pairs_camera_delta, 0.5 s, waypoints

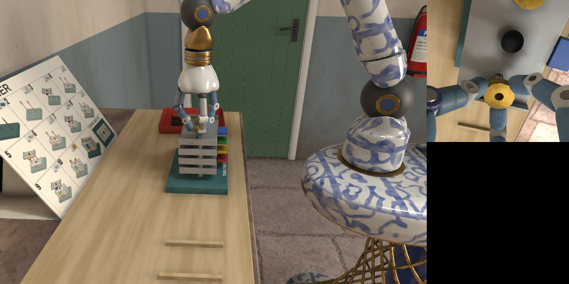R -35 -36 779, -2 89 45, 96 14 -24, 23, tips 0 -19 146, 18 9 146, -16 10 145. Base. Camera 487, 2 -89 -45

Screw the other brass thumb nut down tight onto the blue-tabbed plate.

position x=-1 y=+6 z=+7 grip=-15 thumb thumb_x=+0 thumb_y=+11 thumb_z=-5 index index_x=-16 index_y=-10 index_z=-9 middle middle_x=+14 middle_y=-8 middle_z=-7 | base forward=+0 left=+0 turn_left=+0.0
